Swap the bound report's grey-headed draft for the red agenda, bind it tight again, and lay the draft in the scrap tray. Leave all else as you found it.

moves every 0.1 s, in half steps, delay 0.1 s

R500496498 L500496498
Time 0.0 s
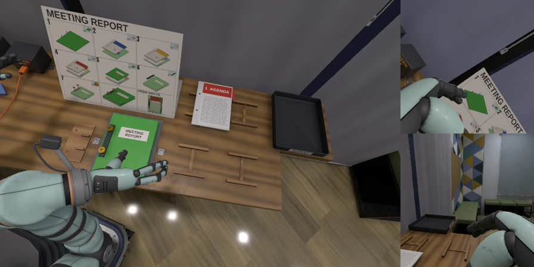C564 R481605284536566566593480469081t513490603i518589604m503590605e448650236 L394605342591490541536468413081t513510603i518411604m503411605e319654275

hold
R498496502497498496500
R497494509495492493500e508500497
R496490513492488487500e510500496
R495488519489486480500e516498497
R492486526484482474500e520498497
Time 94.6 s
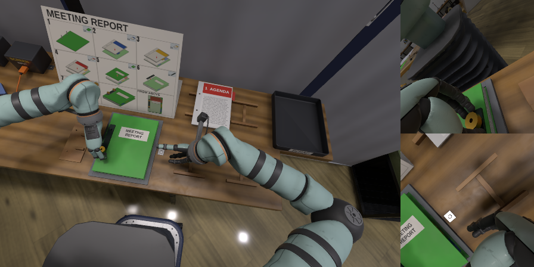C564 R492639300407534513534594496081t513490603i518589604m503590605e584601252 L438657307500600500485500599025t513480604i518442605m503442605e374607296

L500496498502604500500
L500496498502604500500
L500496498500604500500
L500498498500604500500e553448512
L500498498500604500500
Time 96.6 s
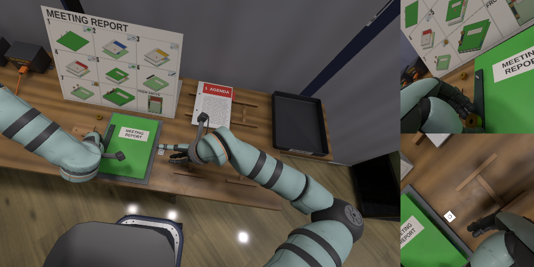C564 R492639300407534513534594496081t513490603i518589604m503590605e584601252 L439656308500600500543500410020t513477604i518444605m503445605e396564305

L500498498500494500500t500496500i500504500m500504500
L498498498500488500500t500501500i500504500m501500500
L498498500500454500500t500497499i500501500m500502499
L498498498500416500500t501489497i500504498m500504498e519538507
L500498498500398500500t502482494i499507497m500506497
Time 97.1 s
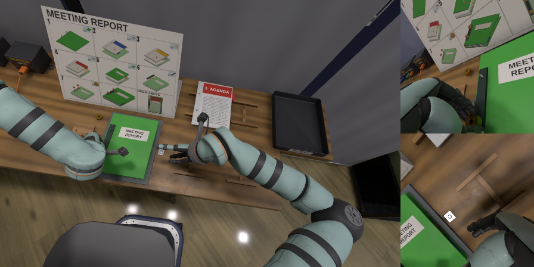C564 R492639300407534513534594496081t513490603i518589604m503590605e584601252 L439656308501600500558500419017t513476605i518448605m504446606e398566305

L498498498500396500500t502481493i499510496m500508497
L498498498500398500500
L498496498500398498500t502483494
L498496498500398498500e476552500
L498498498500398500500
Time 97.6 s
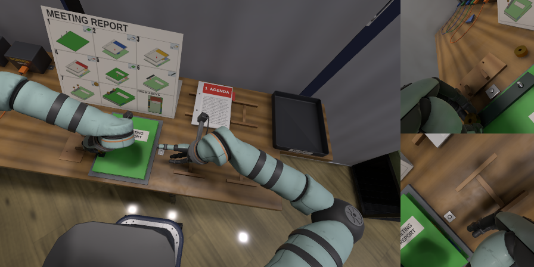C564 R492639300407534513534594496081t513490603i518589604m503590605e584601252 L439656308500600500600500505013t513473604i518448605m503446605e399578307

L497498496500398500500
L499498496500398498500
L499498496500398498500
L499498496500398500500e441570473
L500498498500398500500
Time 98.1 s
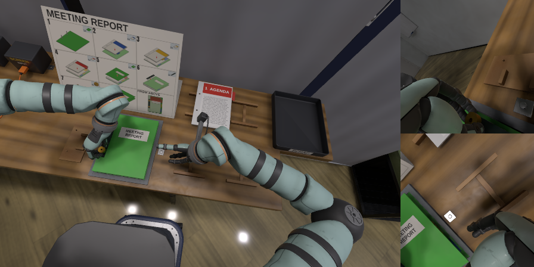C564 R491639300407534513534594496081t513490603i518589604m503590605e584601252 L438656307500600500542500591013t515473604i518447605m503447605e383597302

L500498498502396500500t498484494m501507497
L502498498502396500500
L502498498500396498500
L502498498500396498500e447574434
L502498498500398500500
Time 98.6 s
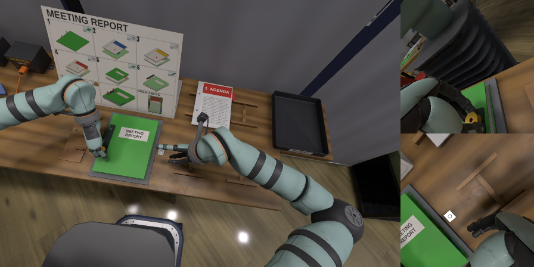C564 R491639300407534513534594496081t513490603i518589604m503590605e584601252 L438656307500600501454500589013t515473604i518447605m503447605e369613291

L502498500500396500500
L504498499500396500500e472562426
L504498497500398498500t497484494
L502498500500398498500
L502498500500396500500e504550439
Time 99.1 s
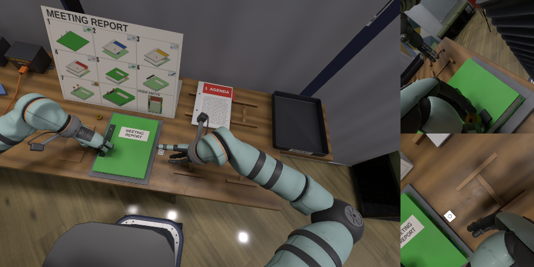C564 R491639300407534513534594496081t513490603i518589604m503590605e584601252 L438656307500600501401500510013t515473604i518448604m503447605e359630270

L502498500500402500500
L502496500500440498500
hold
L500498502500498500500
hold
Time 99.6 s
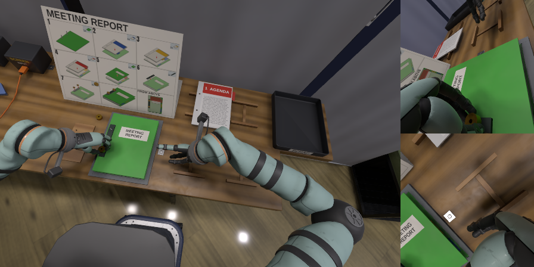C564 R492639300407534513534594496081t513490603i518589604m503590605e584601252 L439656307501600500416501446013t514474604i517448604m503447605e360639260

L500498500t497479492i500511496m501508497
L500496500t498476490i500513495m501509496
L500494500t498475490
L500494500
L500494500t501475490
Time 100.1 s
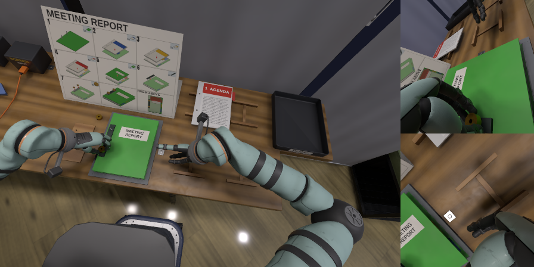C564 R492639300407534513534594496081t513490603i518589604m503590605e584601252 L438656307501600500416501446012t511473604i519450604m503447605e360639260

hold
Lt505476490i498511496m500511495
hold
hold
L500498498
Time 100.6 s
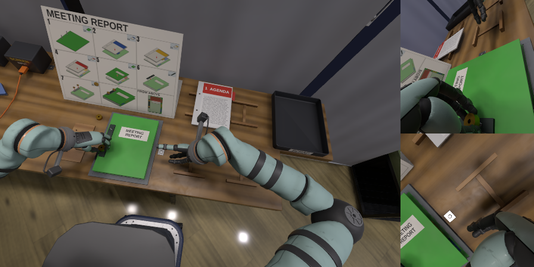C564 R492639300407534513534594496081t513490603i518589604m503590605e584601252 L439655307501600500416501446012t510472604i519449604m502446605e360639260

hold
L500496498
L500492498t506477490m502512495
L498488500
L495482505500502500500
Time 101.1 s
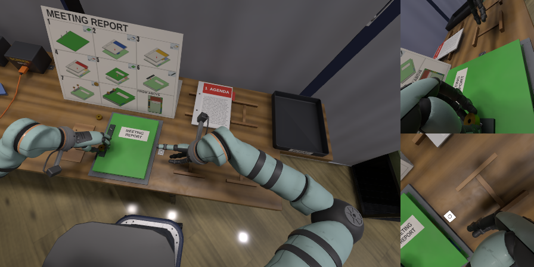C564 R492639300407534513534594496081t513490603i518589604m503590605e584601252 L438654307501600500416501446012t511472604i518449604m503446605e360638261

L486482516500508500500
L473488533500516500500
L459494549500522500500t502479491i499512495m500511495
L450498565502528500500t502477490i499514495m500512495
L446500570502530502500
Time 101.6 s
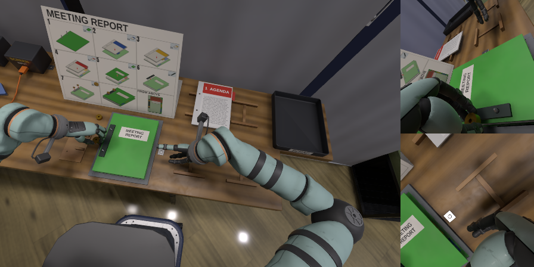C564 R492639300407534513534594496081t513490603i518589604m503590605e584601252 L433652315501600500410501456012t514472604i518449605m504446605e358634264

L445500572500530502500
L448502567500528500500
L453508562502524500500
L458518553502518502500
L466526542502510502500
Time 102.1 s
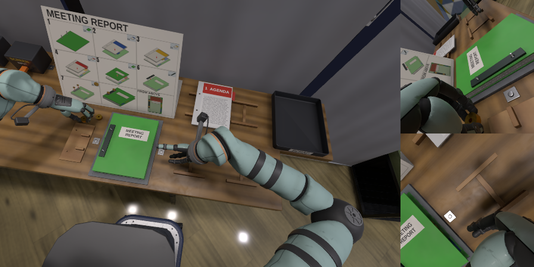C564 R491639300407534513534594496081t513490603i518589604m503590605e584601252 L417654336501600500401501484012t514472604i519449605m503447605e357624274

L477530530
L485530519
L491524510
L498518502
L500512498
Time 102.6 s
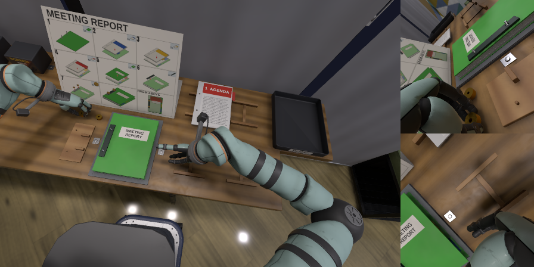C564 R491639300407534513534594496081t513490603i518589604m503590605e584601252 L412663342500600500401501487012t514472604i519449605m503447605e359625276

L500506498
L502502498
hold
hold
hold
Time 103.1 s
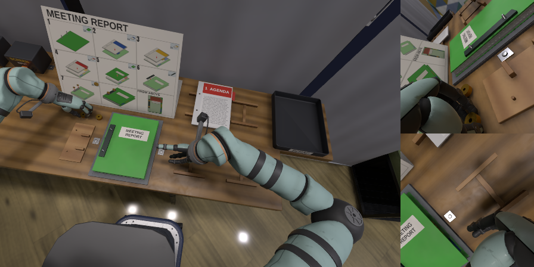C564 R491639300407534513534594496081t513490603i518589604m503590605e584601252 L412665342500600501401500487012t514472604i519449605m503447605e359625276

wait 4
L501496496500502500500t501488496i498507497m501506497
L501496496500504500500t500501500i500501500m500501500
L500494498500504500500i500499500m500499500
L500490500500504500500t500501500i501498500m500498500
L498478500500504500500t500501500i500498500m500497500
L494466501t500502500i500497500m500497500
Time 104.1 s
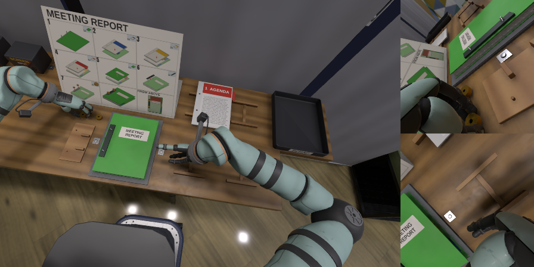C564 R491639300407534513534594496081t513490603i518589604m503590605e584601252 L412663342500600500401500490017t514475604i519447605m503445606e359624277

L494466501t499508500i500492500m500492500
L496472501i499492500m500494500
hold
hold
L500496498
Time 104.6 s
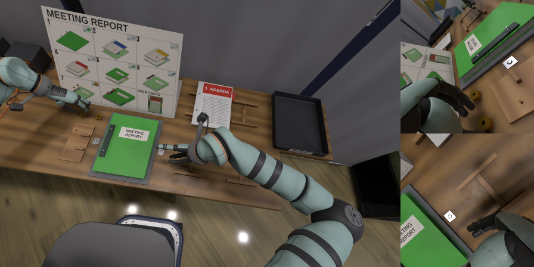C564 R491639300407534513534594496081t513490603i518589604m503590605e584601252 L411657343500600500400500490032t513482604i519438605m503438606e358621278

hold
hold
Lt500503501i499496501m500504498
Lt500511502i498487502m501515489
Lt500520500i496479500m501525472
Lt500523498i495479497m502520465
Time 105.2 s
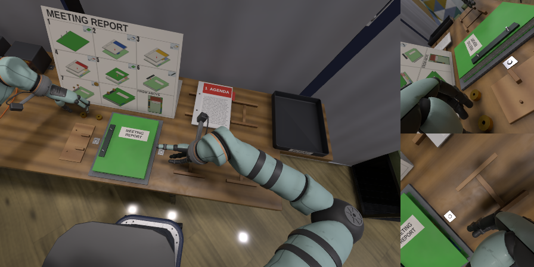C564 R491639300407534513534594496081t513490603i518589604m503590605e584601252 L411657343500600500400500490039t513490606i517429607m504448599e358621278

Lm501510470
Lt500510498i498493498
hold
Lm500500498
Lt500494501i500506502m500500499
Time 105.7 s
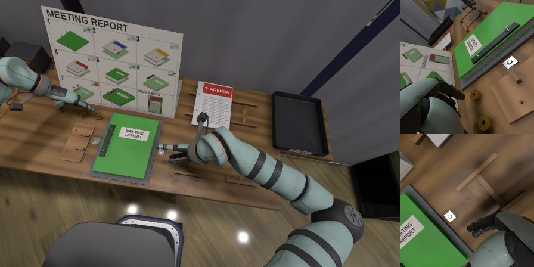C564 R491639300407534513534594496081t513490603i518589604m503590605e584601252 L411657343500600500400500490061t512511603i513411604m505463563e358621278

L502492498500510500500t500490500i500511498
L502486498500526500500t500488495i500511496
L503480495500548500500t500487488i500511488
L507476493500568500500t500489487i500510488
L514476486500582502500t501489491i501510492
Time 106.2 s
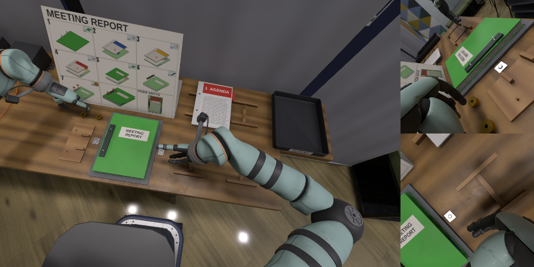C564 R491639300407534513534594496081t513490603i518589604m503590605e584601252 L412654342501600500403501526034t513493595i513429595m505463563e360614285

L521482480500590502500t501489496i501510497
L528488475500592500500t500494500i500502500
L530492471500592500500t500495499i501506498m500500498e556460546
L529492469500594500500t500499499i500504499m500500499
L531494469500594500500
